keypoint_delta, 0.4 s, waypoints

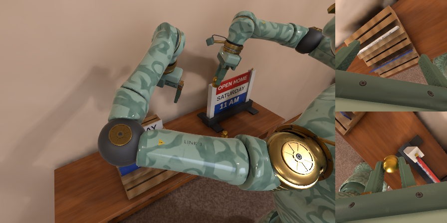R 175 354 646, -32 95 0, 3 1 100, 27. L -53 334 537, -21 94 27, 92 28 -28, 110. Base. Camera 638, -5 61 79, 100 8 0

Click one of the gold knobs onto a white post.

R503499553501501527499500473 L500500500 B500500500
